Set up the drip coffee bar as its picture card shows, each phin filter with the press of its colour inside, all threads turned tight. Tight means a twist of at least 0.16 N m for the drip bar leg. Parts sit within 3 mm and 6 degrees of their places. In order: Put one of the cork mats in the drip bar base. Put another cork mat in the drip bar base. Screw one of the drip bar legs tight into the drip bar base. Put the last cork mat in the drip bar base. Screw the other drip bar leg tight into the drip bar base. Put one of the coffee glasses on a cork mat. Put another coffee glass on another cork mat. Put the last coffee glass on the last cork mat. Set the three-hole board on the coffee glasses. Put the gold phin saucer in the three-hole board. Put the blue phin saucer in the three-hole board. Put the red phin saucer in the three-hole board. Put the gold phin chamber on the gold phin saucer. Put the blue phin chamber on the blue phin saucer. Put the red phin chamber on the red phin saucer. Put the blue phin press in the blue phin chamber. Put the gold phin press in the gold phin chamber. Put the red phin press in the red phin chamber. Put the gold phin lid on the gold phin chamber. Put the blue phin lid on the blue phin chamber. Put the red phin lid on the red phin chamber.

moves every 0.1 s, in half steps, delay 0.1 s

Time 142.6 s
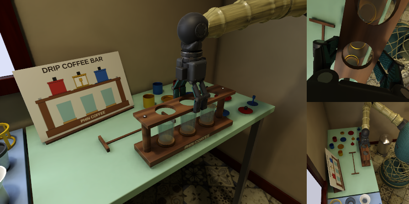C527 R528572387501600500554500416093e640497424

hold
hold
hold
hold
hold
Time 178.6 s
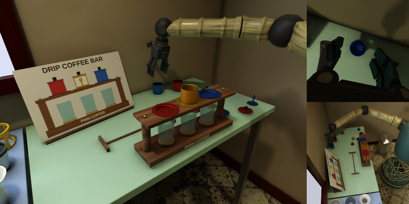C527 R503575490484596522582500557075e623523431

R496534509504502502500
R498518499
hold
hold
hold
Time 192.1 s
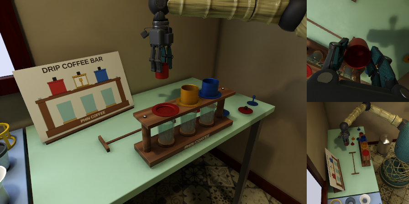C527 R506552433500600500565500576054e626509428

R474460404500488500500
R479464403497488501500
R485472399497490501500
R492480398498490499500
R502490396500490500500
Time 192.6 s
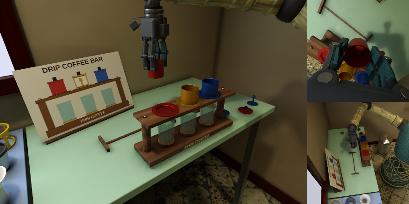C527 R500543407500600500557500582054e619501424

R514502395500492500500
R525514399498492499500
R527522404498492499500e500502500
R524530420
R518538440498496499500
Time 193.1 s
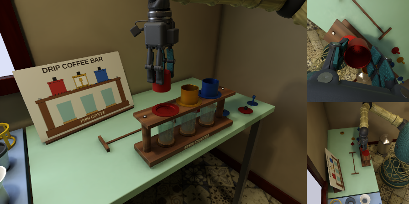C527 R505545380500600501551499586054e617497422

R511538468
R503532490
R500518500
hold
hold
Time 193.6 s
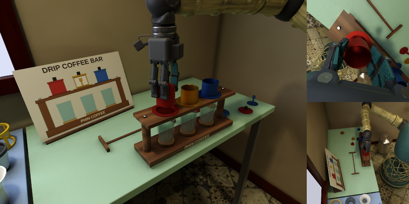C527 R507553374500600500550500587054e616500422

hold
hold
hold
R500500500
hold
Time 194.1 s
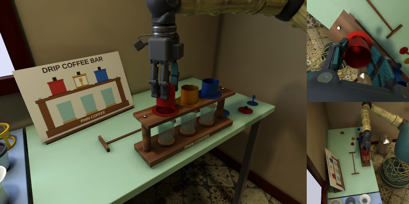C527 R507553374500600500550500587054e616500422

hold
hold
R500512500
R501526498
R501528498
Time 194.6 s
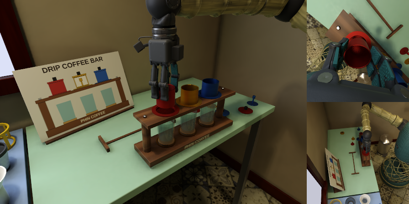C527 R507554374500600500550500587054e616500423

R501522498
R500516500
R500514500500500500511
R500508500
hold
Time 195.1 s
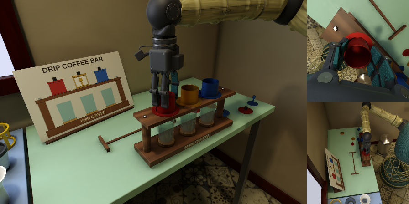C527 R507560374500600500550500587058e616502424

hold
hold
hold
R500486500
R500470500
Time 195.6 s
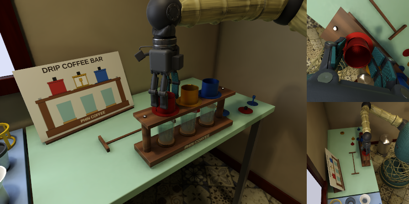C527 R507560374500600500550500587065e616503424

R501456498
R501454498
R498464499
R498478499
R500490500
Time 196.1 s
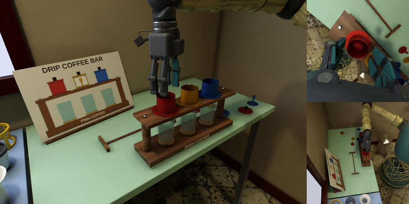C527 R507550374500600500550500587065e617498422

R500496500
hold
hold
hold
Re505482494
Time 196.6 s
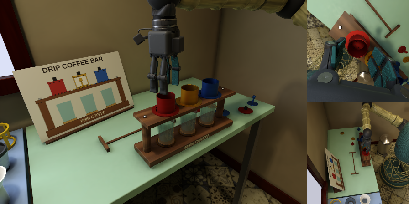C527 R507549374500600500550500587065e617497422

Re509456482
R499498497e512444475
Re511444472
Re511444470
Re510442467
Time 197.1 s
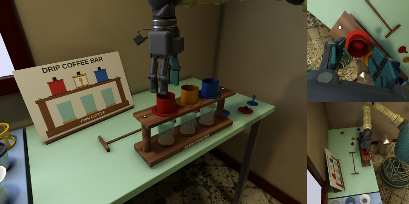C527 R507549374500600500550500587065e618487417

Re508444466
Re506446465
Re505452467
hold
hold
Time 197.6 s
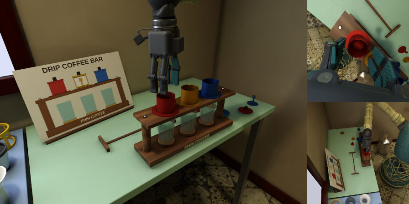C527 R507549374500600500550500587065e620473408

hold
R520496514501506503500e527494500
R542490527503510504500e556492503
R567482544504518506500e584494506
R579482557504524506497e605496505
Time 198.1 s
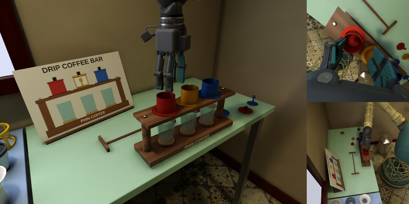C527 R513548378498600501554500584065e626471407

R586480560505530507500
R588478561507534508500
R592478563510538507500
R592482563512540508495
R589486564514544507500
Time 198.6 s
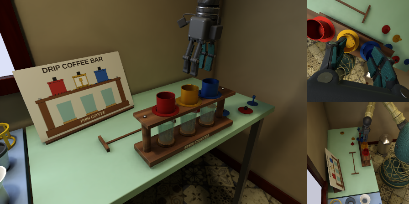C527 R537542395491599509577501563059e656471407

R589490564515546505500
R591498565515546505500
R592508563516546503496
R592516563517548502500
R588524561517550502500
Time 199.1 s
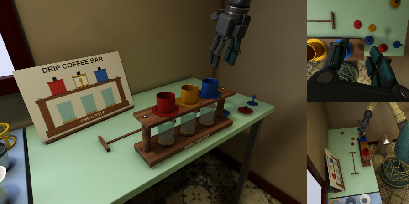C527 R561542412492596525597501526053e683474402

R586532560518550500497
R586538560519548498500
R583546559520548496500
R580552555518546495500
R580554555516546495500
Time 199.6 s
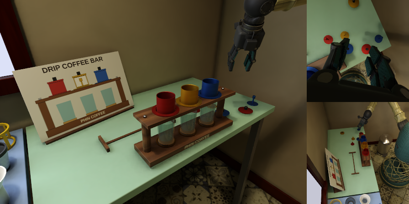C527 R585553428507591540598501481050e698481399

R580556555516544495500
R578556554515542492500
R577556551513538491500
R579556552511534492500e518534509
R577558551511532492500e519538512
